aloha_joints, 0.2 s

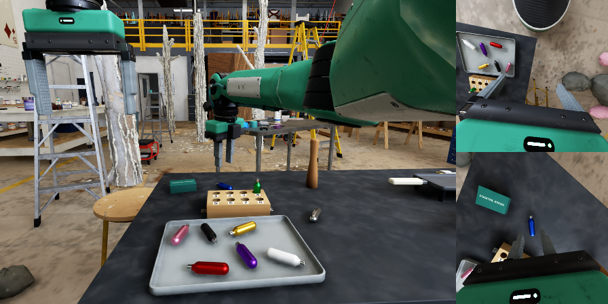R joints 83 19 -78 46 -103 85 -18, 823 -213 90, 12 4 -99, 70 -72 6, 34. L joints 98 18 -78 102 -80 102 -94, 501 -7 260, 0 0 -100, 0 100 0, 110. Torso joints 621. Camera 129 -193 274, 97 -5 -22, -5 -100 0
[1.709, 0.307, -1.363, 1.783, -1.390, 1.786, -1.634, 1.00, 1.451, 0.340, -1.363, 0.810, -1.790, 1.483, -0.320, 0.31, 0.621]

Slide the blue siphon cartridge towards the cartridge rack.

[1.709, 0.307, -1.362, 1.784, -1.389, 1.786, -1.633, 1.00, 1.414, 0.306, -1.344, 0.722, -1.766, 1.441, -0.315, 0.31, 0.621]
